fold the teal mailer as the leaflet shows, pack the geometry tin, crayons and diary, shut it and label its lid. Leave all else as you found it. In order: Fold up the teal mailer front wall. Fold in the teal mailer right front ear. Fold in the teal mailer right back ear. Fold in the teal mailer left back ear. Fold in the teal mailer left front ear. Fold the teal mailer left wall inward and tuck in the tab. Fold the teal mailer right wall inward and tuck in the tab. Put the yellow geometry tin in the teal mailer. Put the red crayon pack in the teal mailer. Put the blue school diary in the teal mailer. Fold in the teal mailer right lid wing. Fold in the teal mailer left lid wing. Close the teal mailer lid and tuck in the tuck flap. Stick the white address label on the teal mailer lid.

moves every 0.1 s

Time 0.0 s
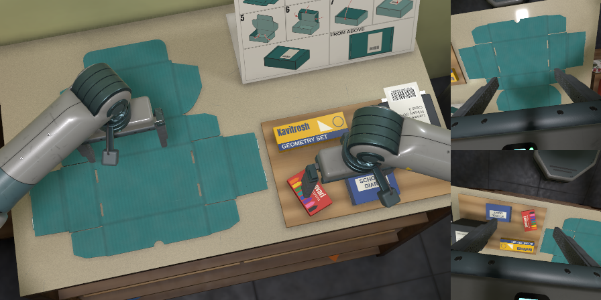C571 R556776329500600500403500477128e636721301 L455780346500600500403500476128e400725283

R499499499 L499499499
hold
L499500501501500500500
L499502504503501499500
L499503508505502499500
L499504512506503499500
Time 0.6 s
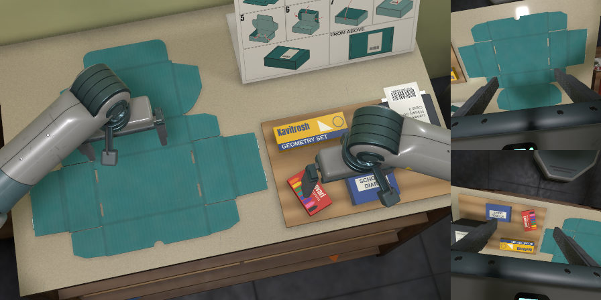C571 R556776329500600500403500477128e636721301 L455781348501600502403501477128e399726282

L499506517508505499500e498503499
L499507521511506498500e495503498
L498507526513507498500e494503497
L498506529515508498500e493505497
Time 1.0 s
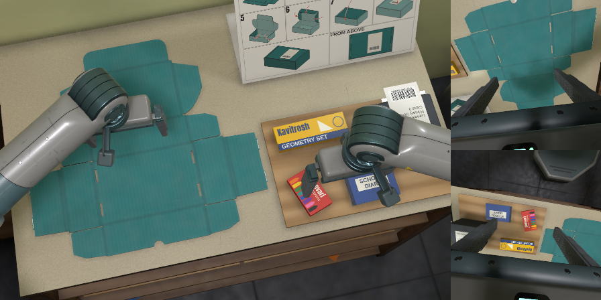C571 R556776329500600500403500477128e636721301 L455783355503599514401505484128e398727282

L497506532517509499500e492507497
L498505535519511499500e491509497
L499503537520513500500e490508495
L500500538522515501500e490509495
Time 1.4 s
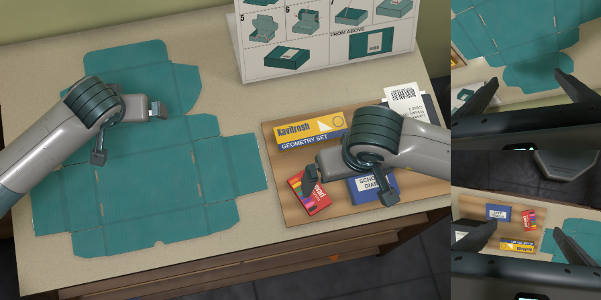C571 R556776329500600500403500477128e636721301 L454785368507594534400508498128e394729280

L500497538524516502500e488510494
L502494537525518502500e487510493
L504491535526520503500e487510493
L507489532527522505500e486510491
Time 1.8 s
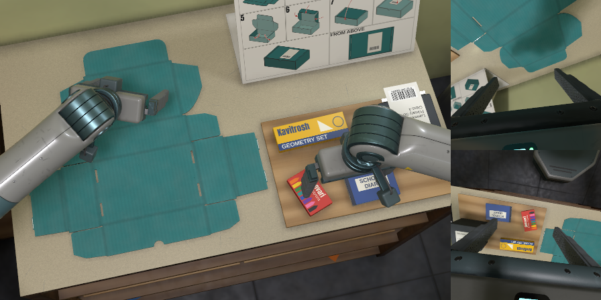C571 R556776329500600500403500477128e636721301 L455784381514581557402502521128e390732278

L511486528529524506500e486513492
L514483522530525507500e485514491
L515482514530527508500e484514490
L508484507531527510500e479516485
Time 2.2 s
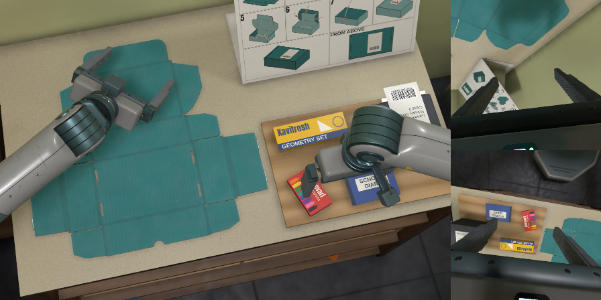C571 R556776329500600500403500477128e636721301 L459779390528560575414481547128e385735274

L487491499532525513500e470522476
L463498490532522516500
L447507480531520518500
L444511471530519521500
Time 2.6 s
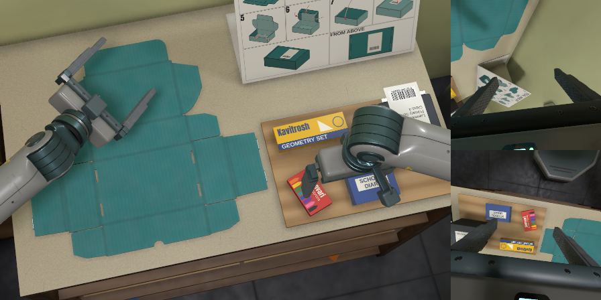C571 R556776329500600500403500477128e636722301 L450778389541536584436447555128e373743263

L457509467532521525500
L486497473536526532500
L517484483539530538500
L539479490540533542500
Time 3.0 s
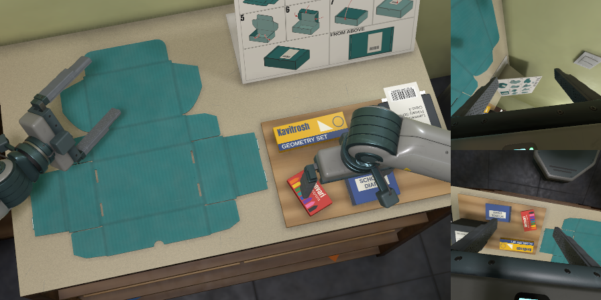C571 R556776329500600500403500477128e636722301 L442778379556519580478410537128e364748252

L546484489540534543500
L544493484538534543500
L537503479536534542500
L530511476533534541500
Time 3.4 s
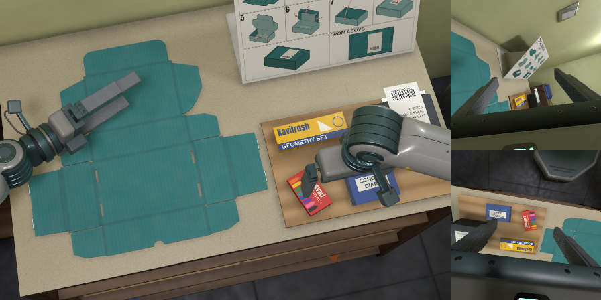C571 R556776329500600500403500477128e636722301 L457775375576521561535407488128e369741259

L521519475530534540500
L512524476527534539500
L502528478523532537500
L494528479520531535500
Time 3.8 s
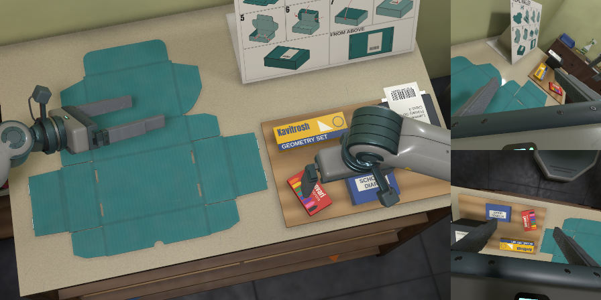C571 R556776329500600500403500477128e635722301 L463783367582543539558444441128e375734264

L487528481517529532500
L481526483514527530500
L477523486511525528500
L475519488509523526500
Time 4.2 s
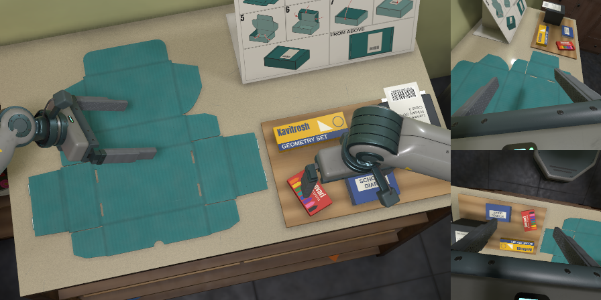C571 R556776329500600500403500477128e635722301 L457793361571566523548478415128e379728267

L474515490507520523500
L475512492506517520500
L477509493504514517500
L480506494503512514500
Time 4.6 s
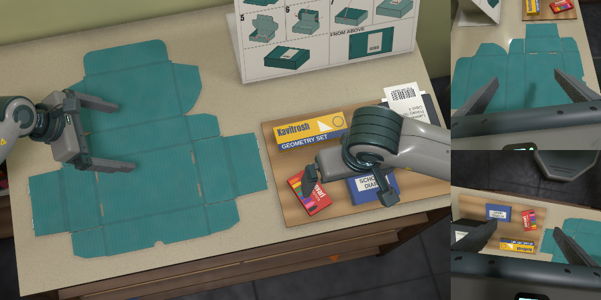C571 R556776329500600500403500477128e636722301 L449797358558580515532494406128e383723269

L484504496502509510500
L489502497501506507500
L494501498
L497500498500501502500
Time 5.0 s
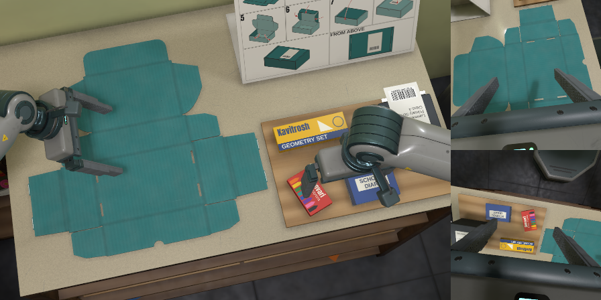C571 R556776329500600500403500477128e636722301 L444799357549586511522500402128e385722270

hold
hold
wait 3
L501498498
hold
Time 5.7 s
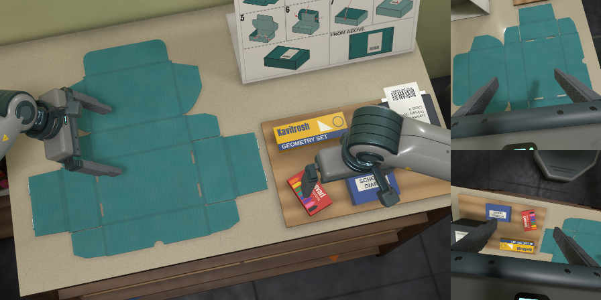C571 R556776329500600500403500477128e636722301 L444799357549587511522500402128e385721270

L500498498
hold
hold
hold
R489504495500506500460 L505514499500500500472
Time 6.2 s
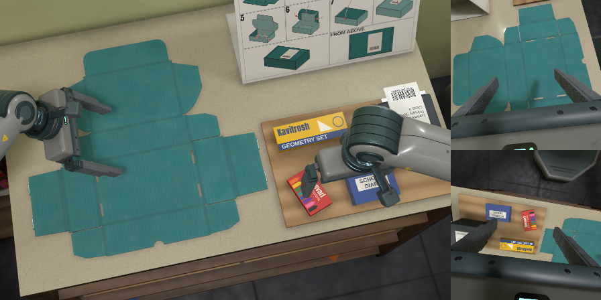C571 R556776329500600500403500477128e636722301 L443799357549587511522500402123e385721270

R476511491500513500460 L510530500
R460519487500522500460 L514547500
R449524484500528500460e461494525 L514554501501500500500e508528515
R442528481500532500460e452492528 L511553500e507528513
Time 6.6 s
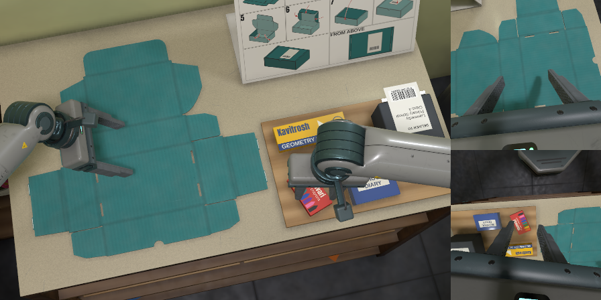C571 R542783325500600500400500504043e627720307 L448816357549587511522500402100e386728274

R439529479500534500460 L506545499e506526511
R437530479500535500460 L502532498
R436530479501535501486 L500520499
R436530479501535501500 L500513499
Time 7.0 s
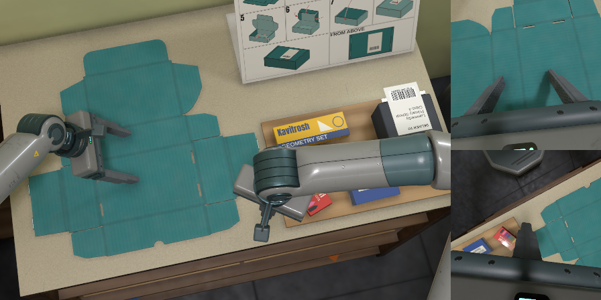C571 R520794318501600500411501545000e607718317 L449827357549587511522500402100e387735276

R437530479501535501500e433502521 L500510499
R437531479500535501500e431505518 L501507499
R437531480500535501500e430507514
R436532480500536501500e429509510
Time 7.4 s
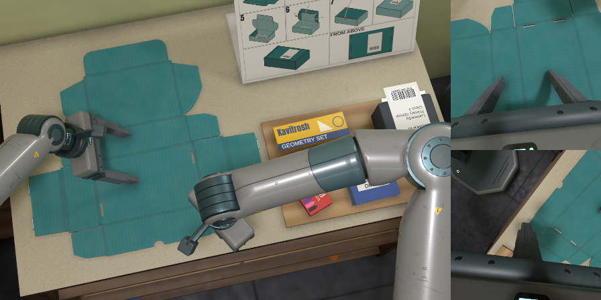C571 R501804311501600500433501574000e582719323 L449827357549586511522500402100e387736276

R437531481501535501500
R440533482501533501500
R447535484501530502500
R463536489500521502500
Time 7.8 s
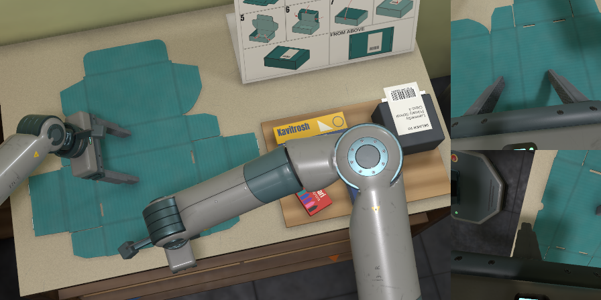C571 R480816305501600500468500595000e557723324 L449827357549586511522500402100e387736276

R481535494
R494524498500504501500 L501507499
hold
hold
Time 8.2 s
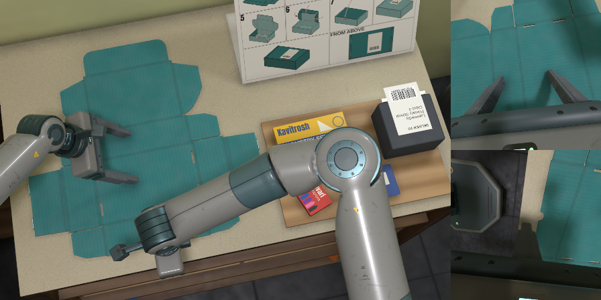C571 R475825303501600500478500598000e551730325 L449827357549586511522500402100e387736276

hold
hold
hold
R501499501
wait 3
R501508503 L501508499
R501516507 L501510499
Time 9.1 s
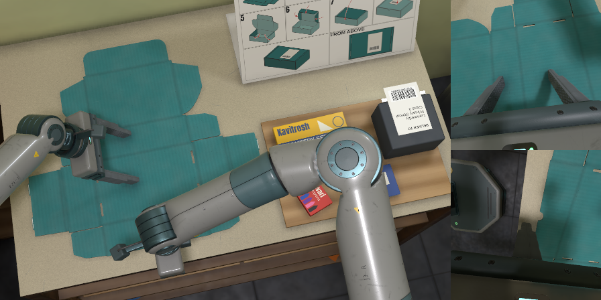C571 R475825303500600500478500598000e552730325 L449827357549586511522500402100e387737276

R500516509
R499509509
R499502509 L501510498
R498500511 L501510497
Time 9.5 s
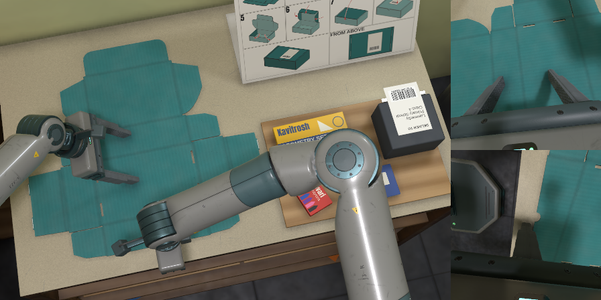C571 R475829306500600500478500598000e552733326 L449827357549586511522500402100e388737277

R499498510 L501510496
R500495506
R500490505
R499486505
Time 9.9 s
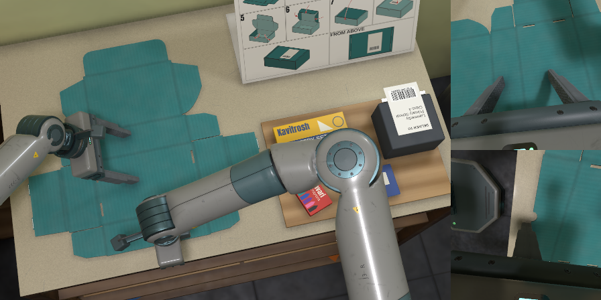C571 R474828308501600499478501598000e552733326 L449827357550586511522500402100e387737276

R499482507e502487498
R498479509e503485498
R497476513
R496474518
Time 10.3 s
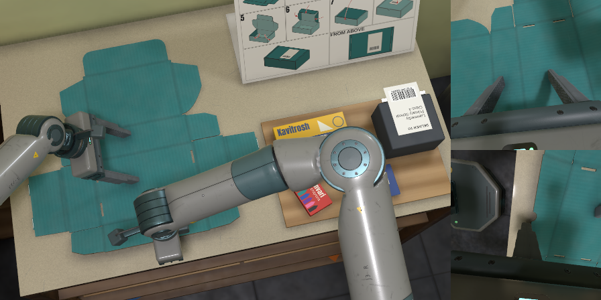C571 R474822309501600498478502598000e553729325 L449827357550586511522500403100e387737276

R495476523 L501510497
R494479528
R493485532 L501509498
R492491535
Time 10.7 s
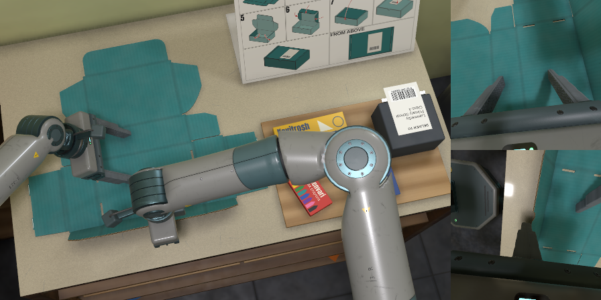C571 R472814317501600499478502597000e553726324 L449827357549586511522500403100e387737276

R492500537 L501508499
R493506536
R494512533
R494517528
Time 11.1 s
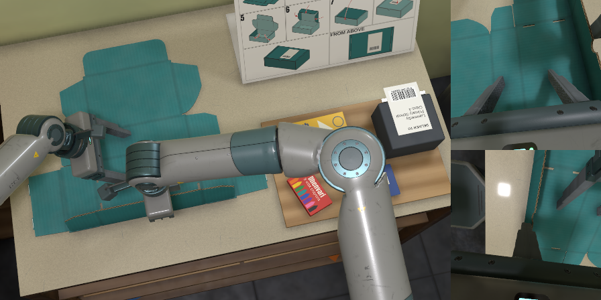C571 R469815329501600499478501598000e552729325 L449827357549586511522500403100e387737276

R496521523
R498519516501499500500
R507506503501495500500
R517491491501490501500
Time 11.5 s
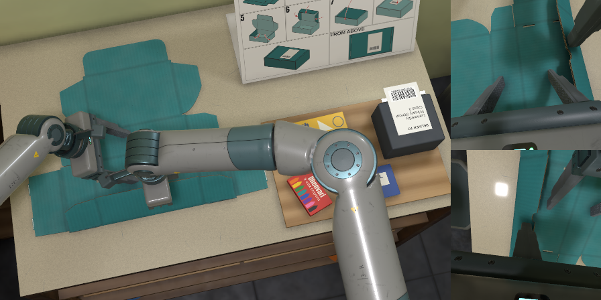C571 R468819335500600500476500597000e551733325 L449827357549586511522500403100e387737276

R530479482501480502500e536484502
R537472477501472505500e550481501
R537475478501466509500e558489501
R533481481501463512500
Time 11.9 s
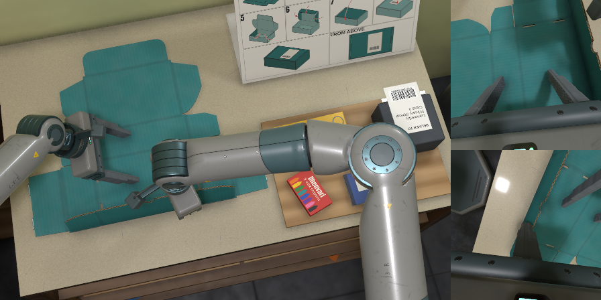C571 R479811328494600501449496586000e566727326 L449827357549586511522500403100e387737276

R531488484502461514500
R529491485503460514500
R529494487505461514500
R528496489507461514500
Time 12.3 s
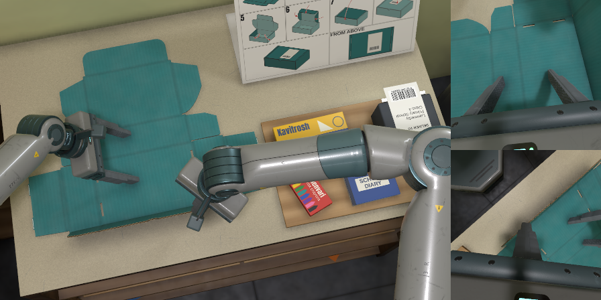C571 R489808323477597498417481553000e589731325 L449827357549586511522500403100e387736276

R528498490510462515500e560521487
R528501492512463516500e560522483
R527505493513464516500
R526512493513465515500
